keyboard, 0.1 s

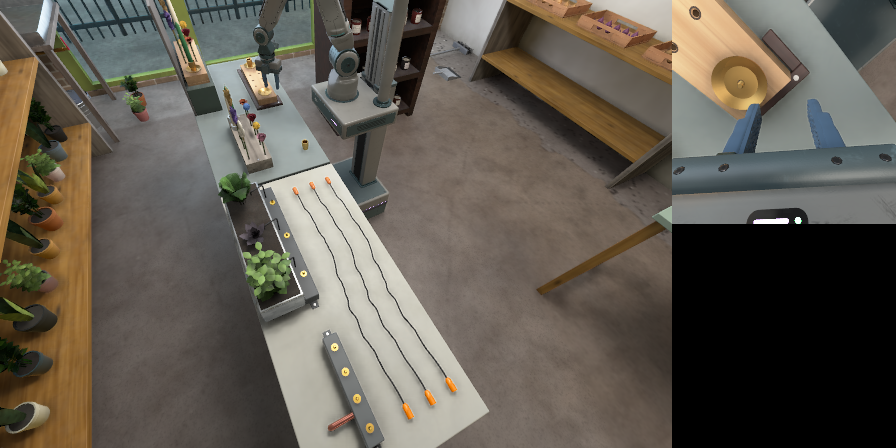R -283 767 1308, 0 100 0, 97 0 -24, 47. Base. Camera 873, 3 83 55, 100 -4 0

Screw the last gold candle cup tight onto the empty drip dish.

> d12 f3 s20 q8
